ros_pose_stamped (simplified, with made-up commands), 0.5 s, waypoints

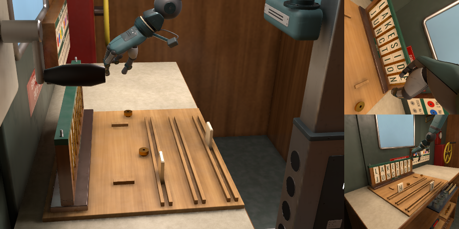R 63 645 183, 31 23 -92, -41 91 9, 23, tips 15 20 124, 16 73 126, 6 43 74. Base. Camera -1088 667 597, 89 -15 -43, -15 -99 3
pose: {position: {x: 0.0632, y: 0.6447, z: 0.1833}, orientation: {x: -0.198, y: 0.961, z: 0.082, w: 0.176}}
gripper: {position: 0.0228}
thumb: {thumb_x: 0.0154, thumb_y: 0.0205, thumb_z: 0.1244}
index: {index_x: 0.0157, index_y: 0.0731, index_z: 0.1256}
middle: {middle_x: 0.0063, middle_y: 0.0434, middle_z: 0.0739}
base: {forward: 0.0000, left: 0.0000, turn_left: 0.000}

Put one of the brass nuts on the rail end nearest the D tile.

pose: {position: {x: 0.1046, y: 0.6134, z: 0.1327}, orientation: {x: -0.317, y: 0.871, z: 0.130, w: 0.351}}
gripper: {position: 0.0226}
thumb: {thumb_x: 0.0153, thumb_y: 0.0207, thumb_z: 0.1244}
index: {index_x: 0.0157, index_y: 0.0728, index_z: 0.1256}
middle: {middle_x: 0.0061, middle_y: 0.0431, middle_z: 0.0737}
base: {forward: 0.0003, left: 0.0000, turn_left: 0.000}
